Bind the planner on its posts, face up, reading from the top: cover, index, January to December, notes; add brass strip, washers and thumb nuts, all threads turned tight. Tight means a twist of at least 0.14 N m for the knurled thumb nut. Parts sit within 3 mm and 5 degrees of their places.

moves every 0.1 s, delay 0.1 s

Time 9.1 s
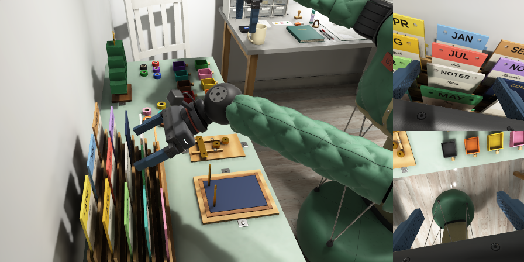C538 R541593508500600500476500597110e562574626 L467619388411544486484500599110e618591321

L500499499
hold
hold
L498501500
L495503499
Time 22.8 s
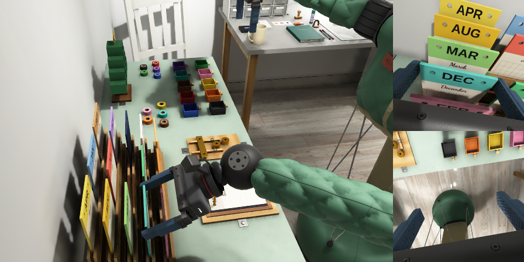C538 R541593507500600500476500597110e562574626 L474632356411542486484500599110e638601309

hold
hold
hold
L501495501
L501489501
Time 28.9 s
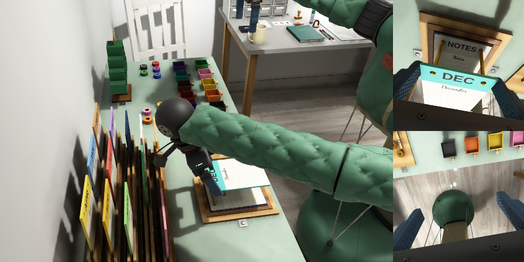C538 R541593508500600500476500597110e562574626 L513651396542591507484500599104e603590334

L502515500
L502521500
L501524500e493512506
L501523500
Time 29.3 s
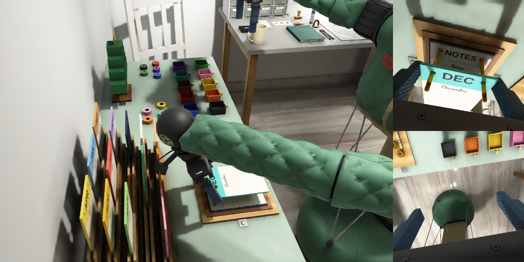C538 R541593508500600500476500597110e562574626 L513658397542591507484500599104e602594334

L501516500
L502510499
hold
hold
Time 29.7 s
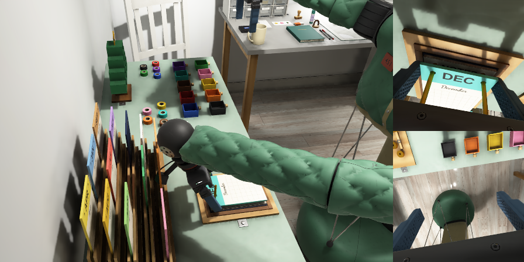C538 R541593508500600500476500597110e562574626 L513665396542591507484500599104e602596334

L501498500
hold
L501499500500500500510
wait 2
L501498500
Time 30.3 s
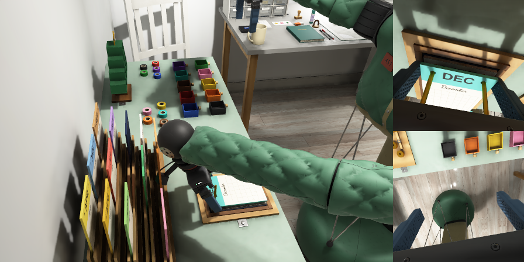C538 R541593508500600500476500597110e562574626 L513665396542591507484500599107e602597334

L501497500
L501492500
L501484500500500502500
L501471500499500507500
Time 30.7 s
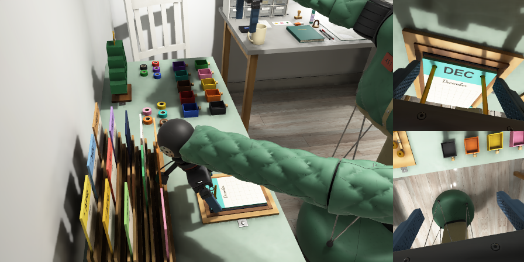C538 R541593508500600500476500597110e562574626 L513664396542591507484500599110e602596334

L501460500498500512500
L498455501497500516500
L493457502497500518500e510479494
L485464505497500519500e506481498
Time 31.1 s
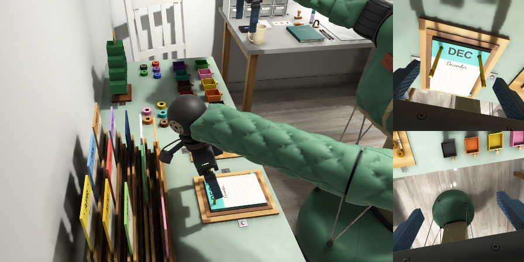C538 R541593508500600500476500597110e562574626 L513650397527596504484500599110e607589330

L479473507497500519500
L474481509497500519500
L471485510497500519500
L470487510497500519500
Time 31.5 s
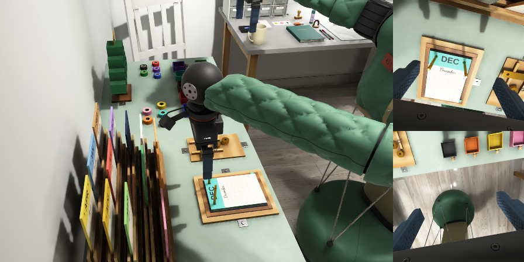C538 R541593508500600500476500597110e562575626 L504637400499600500484500599110e610582329

L470486510497500519500
L469486511497500520500
L470486511497500519500
L469485511497500519500
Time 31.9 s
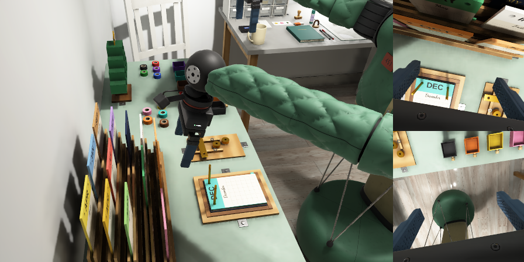C538 R541593508500600500476500597110e562574626 L490632404471596496484500599110e608580331

L470485510496500519500
L471486510496500520500e489500510
L470485511497500520500
L470484511497500520500
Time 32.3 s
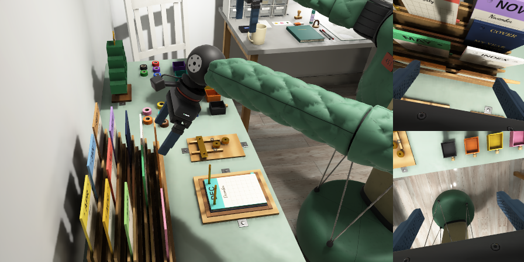C538 R541593508500600500476500597110e562574626 L477627409446584491484500599110e605579334

L471485510497500519500
L471484510497500520500
L471484510497500520500
L473485510497500518500
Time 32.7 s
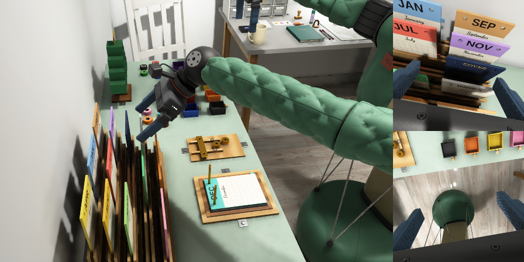C538 R541593508500600500476500597110e562574626 L464620414425565488484500599110e601580337

L477486509497500516500
L483489506498500512500
L490492503499500508500
L497495501499500504500
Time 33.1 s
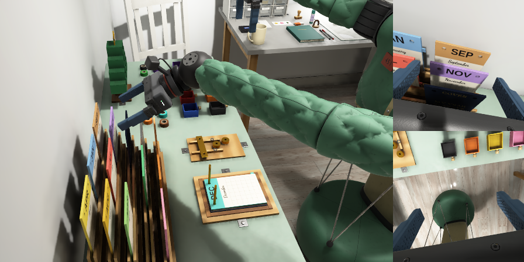C538 R541593508500600500476500597110e562574626 L453615418412546486484500599110e597583342

L501498500
L502499500500500501500
hold
L501499499
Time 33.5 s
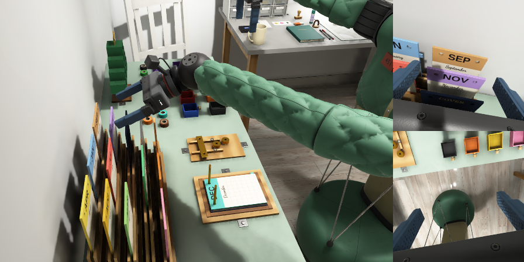C538 R541593508500600500476500597110e562574626 L452615419411542486484500599110e596584342

hold
hold
L499500499
L496503498
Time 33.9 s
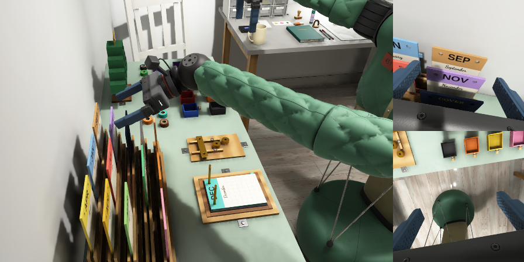C538 R541593508500600500476500597110e562574626 L452615419410542486484500599110e596584342

L492507498
L490511497
L491514498
L495514498
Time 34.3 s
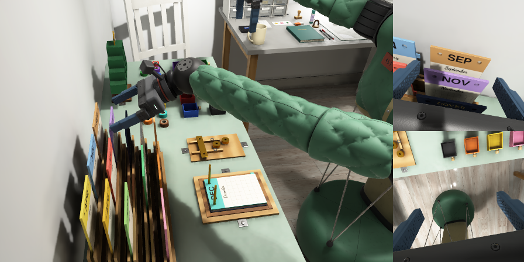C538 R541593508500600500476500597110e562574626 L448618418410542486484500599110e594586344

L498511498
L500506499
L501501500
L501499500
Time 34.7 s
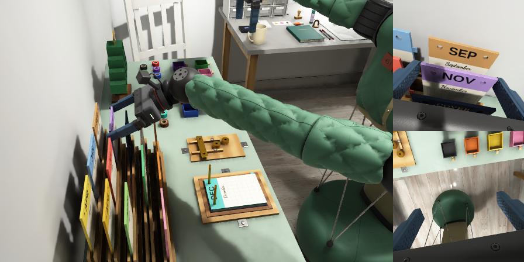C538 R541593508500600500476500597110e562574626 L446624418410542486484500599110e593589345

L501499499
hold
L501498499500500500490
hold
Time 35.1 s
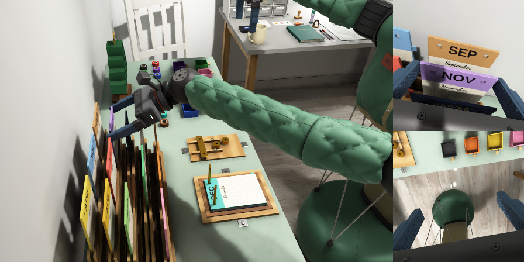C538 R541593508500600500476500597110e562574626 L446624418410542486484500599110e593589345

hold
hold
hold
L502492499
L502485499
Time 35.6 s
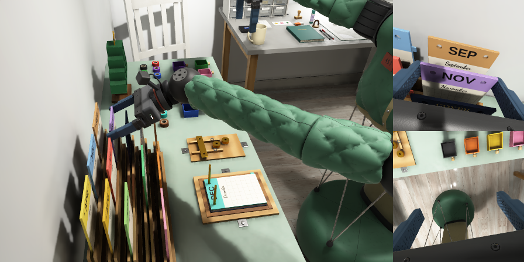C538 R541593508500600500476500597110e562574626 L446624418410542486484500599104e593589345

L502479500
L501474500
L501467499
L501461499
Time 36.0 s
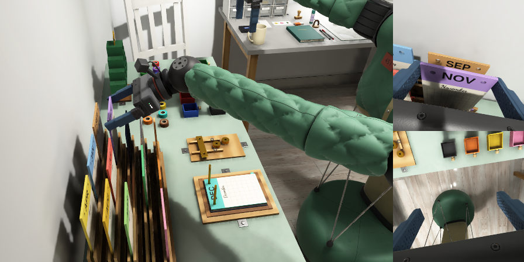C538 R541593508500600500476500597110e562574626 L446615418410542486484500599104e593585345

L501453499e498478508
L502447499
L502444499
L503446499501500498500
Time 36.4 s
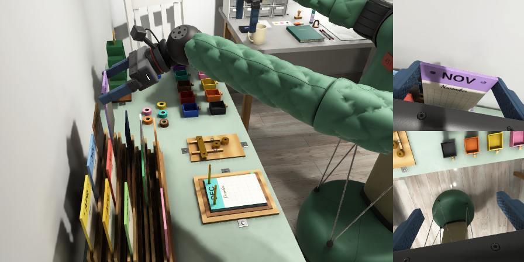C538 R541593508500600500476500597110e562574626 L446595418410542486484500599104e595575346

L506454498501499493500
L510464496502500487500
L513478496503500484500
L515487494504500482500
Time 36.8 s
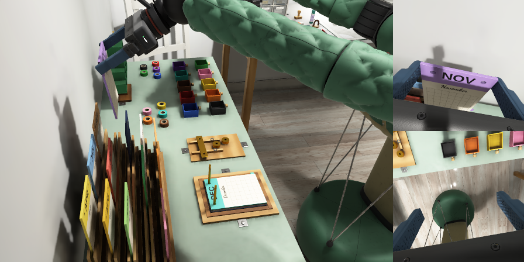C538 R541593508500600500476500597110e562574626 L449576417419557487484500599104e596562350

L516494494503500481500
L516494495503500481500
L517497496504500481500
L520500494504500481500
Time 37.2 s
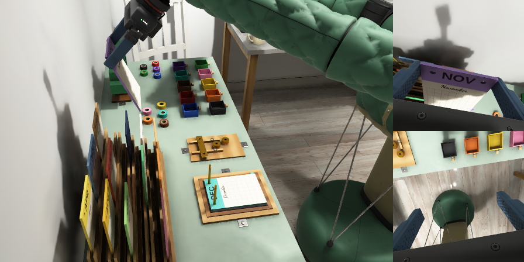C538 R541593508500600500476500597110e562574626 L455575415435576490484500599104e596558352

L524509492503500481500
L528518491503500481500
L531528490503499482500
L535537488503499482500
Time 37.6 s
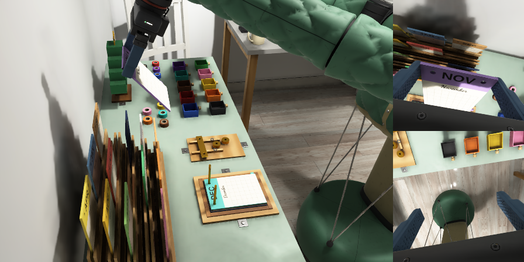C538 R541593508500600500476500597110e562574626 L465581412459591494484500599104e595558353

L537542488503500482500
L536543489503500483500
L536543489503500484500
L537544489503500483500e502523489
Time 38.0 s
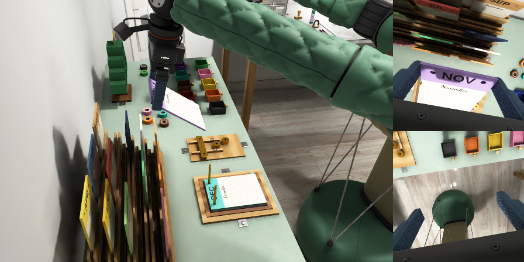C538 R541593508500600500476500597110e562574626 L480599407483598497484500599104e597565347

L537544488503500483500e503523489
L537544488503500483500
L537544488503500483500
L537543488503500483500
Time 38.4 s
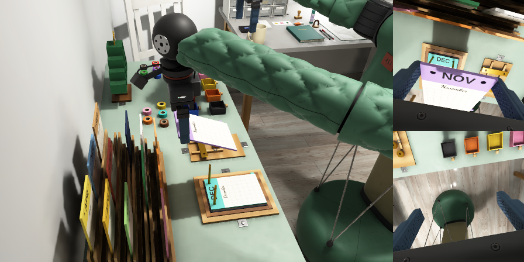C538 R541593508500600500476500597110e562574626 L495617402507600501484500599104e601574340

L536541489503499484500
L535542489503499484500e500525494
L528539491502500485500
L520535494502500488500
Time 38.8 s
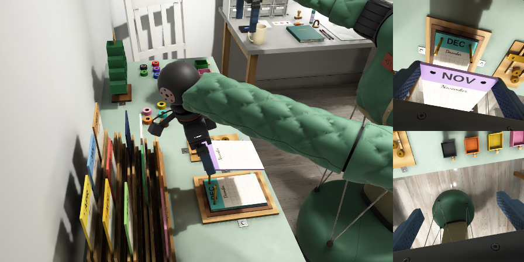C538 R541593508500600500476500597110e562574626 L509636397531595506484500599104e604584334

L512528498501500491500
L504518499501500494500
L501507500
hold
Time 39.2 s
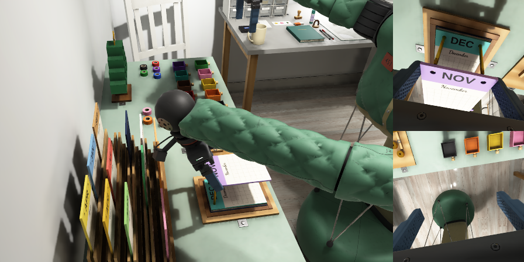C538 R541593508500600500476500597110e562574626 L513647396542591507484500599104e603591334

hold
hold
L501499500
L501501500
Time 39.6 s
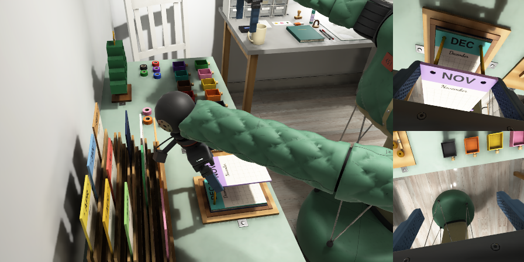C538 R541593508500600500476500597110e562574626 L513647396542591507484500599104e603591334

L501503500
L501504500
L502504500
L502504500
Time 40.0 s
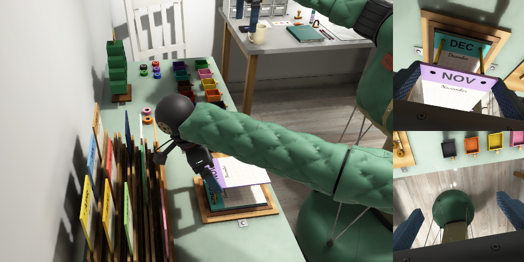C538 R541593508500600500476500597110e562574626 L513649397542591507484500599104e603592334

L501503499
L501501500
hold
hold
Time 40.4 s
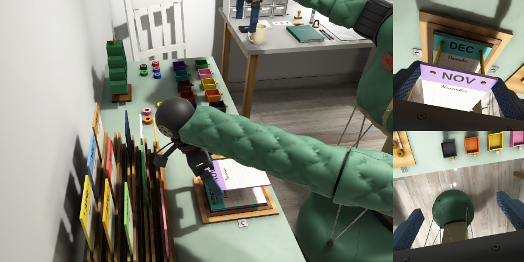C538 R541593508500600500476500597110e562574626 L513650397542591507484500599104e603593333

hold
L501502499
L501506499
L501513500
L501519500e493510506
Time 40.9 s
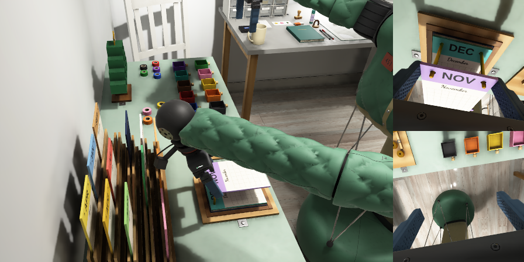C538 R541593508500600500476500597110e562574626 L513653396542591507484500599104e603594333

L501523499
L501522499
L501517500
L501508500
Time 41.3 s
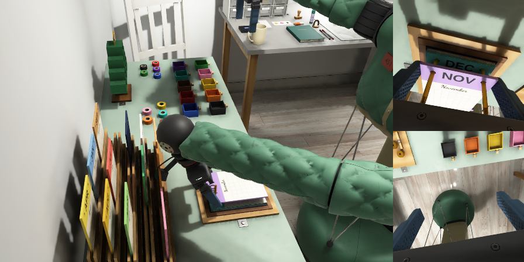C538 R541593508500600500476500597110e562574626 L513662396542591507484500599104e602598334

L501503500
hold
hold
hold
L501499500500500500510
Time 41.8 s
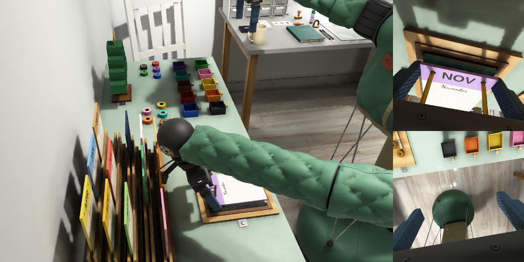C538 R541593508500600500476500597110e562574626 L513664396542591507484500599104e602599334

hold
hold
L502498499
L502495499
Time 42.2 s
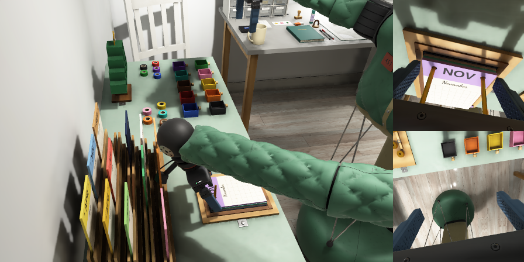C538 R541593508500600500476500597110e562574626 L513664397542591507484500599110e602599334

L501489500500500501500
L501482500499500505500
L501475500498500510500
L501471500498501515500
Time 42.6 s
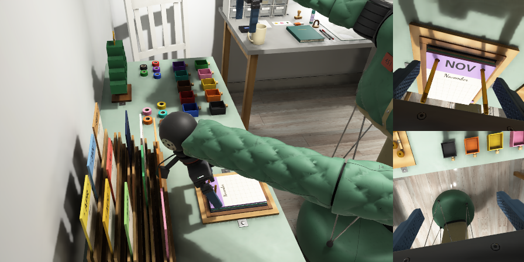C538 R541593508500600500476500597110e562574626 L513659396537593506484500599110e603597333

L501468499497500518500e515484488
L500469499497500519500e515482489
L498471499497500519500e514487490
L495476499497500518500
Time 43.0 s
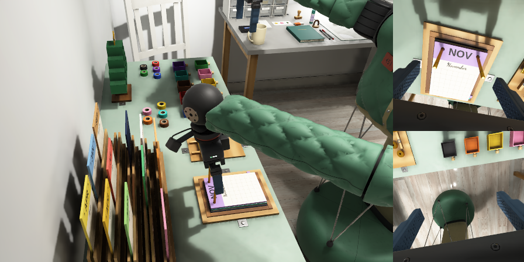C538 R541593508500600500476500597110e562574626 L513647396512599502484500599110e612589326

L491479498497500519500
L488484497497500519500
L486488497497500519500
L485490497497500519500
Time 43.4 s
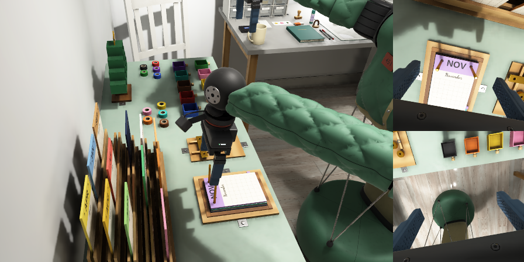C538 R541593508500600500476500597110e562574626 L508639395484599498484500599110e618586321

L484491496497500519500
L484492496497500519500
L484492496496500519500
L484491497496500519500e504503497
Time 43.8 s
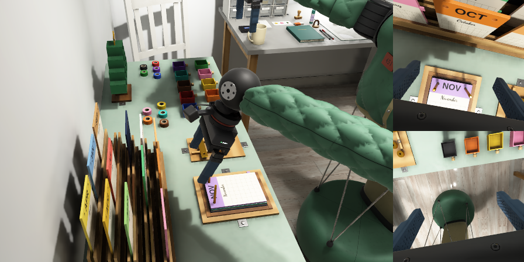C538 R541593508500600500476500597110e562574626 L501636394458590494484500599110e623587318

L484490497497500519500
L484490497497500519500
L484491496497500519500
L485490496497500519500
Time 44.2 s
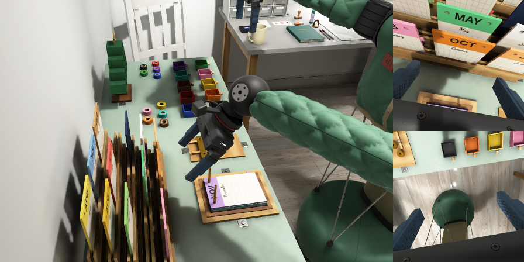C538 R541593508500600500476500597110e562575626 L493632393434575490484500599110e626588316

L485489496496500520500
L486490497496500519500
L487490498497500517500
L490491498498500514500
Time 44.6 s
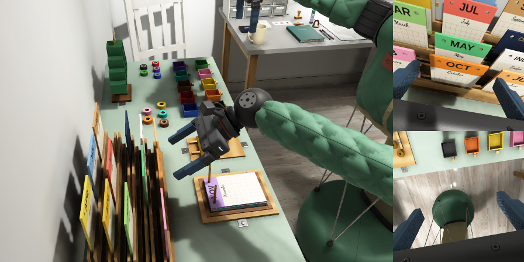C538 R541593507500600500476500597110e562575626 L487629391417554486484500599110e627593315

L493494499498500510500
L497496499499500505500
L500497500
L501498500500500501500
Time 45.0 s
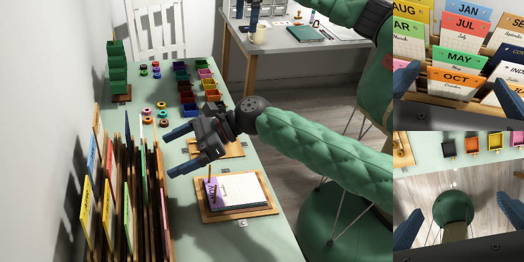C538 R541593507500600500476500597110e562575626 L484627391411543486484500599110e627597314

hold
hold
L499500500
L496502499
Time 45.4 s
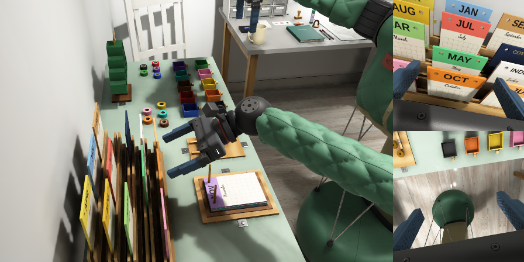C538 R541593508500600500476500597110e562575626 L484627391411542486484500599110e627597314

L492507499
L489511499
L491514499
L494515498
